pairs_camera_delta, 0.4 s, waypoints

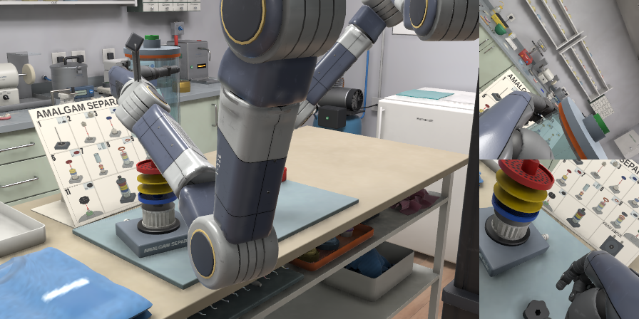R -8 76 1243, -9 98 19, -86 -17 48, 25, tips 16 19 124, 15 75 126, 6 44 74, -10 41 66, -21 39 60. L -179 -181 1092, 39 -37 85, 92 12 -37, 94, tips 15 7 124, 20 -101 125, 4 -102 126, -13 -102 122, -28 -103 103. Base. Camera 515, 0 -96 -28

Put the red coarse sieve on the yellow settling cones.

R: position x=+2 y=+33 z=+9 rotation rx=+5.0 ry=-5.6 rz=-6.5 grip=-1 thumb thumb_x=+0 thumb_y=+0 thumb_z=+0 index index_x=+1 index_y=+0 index_z=+0 middle middle_x=+0 middle_y=+0 middle_z=+0 ring ring_x=+0 ring_y=+0 ring_z=+0 little little_x=+0 little_y=+0 little_z=+0 | L: position x=+0 y=+67 z=+19 rotation rx=-0.2 ry=-0.1 rz=-0.6 grip=-15 thumb thumb_x=+2 thumb_y=-38 thumb_z=+2 index index_x=+1 index_y=+17 index_z=+3 middle middle_x=+1 middle_y=+12 middle_z=+0 ring ring_x=+0 ring_y=+6 ring_z=+1 little little_x=+0 little_y=-1 little_z=+0 | base forward=+0 left=+0 turn_left=+0.0
